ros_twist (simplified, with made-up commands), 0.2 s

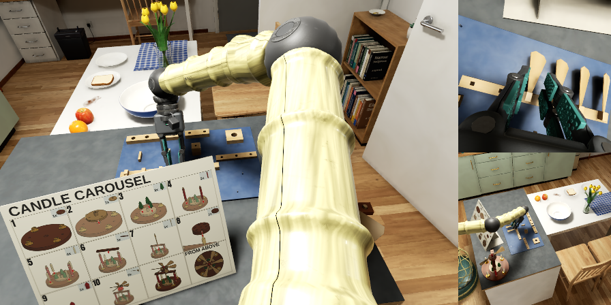R 794 -75 83, -46 -1 -89, -3 100 0, 26. Base. Camera 158 -214 698, 73 -3 -69, -8 -100 -4

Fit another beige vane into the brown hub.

twist: {linear: {x: -0.002, y: 0.000, z: -0.066}, angular: {x: 0.00, y: 0.00, z: 0.00}}
gripper: {position: 0.026}
cmd_vel: {linear: {x: 0.000, y: 0.000}, angular: {z: 0.00}}
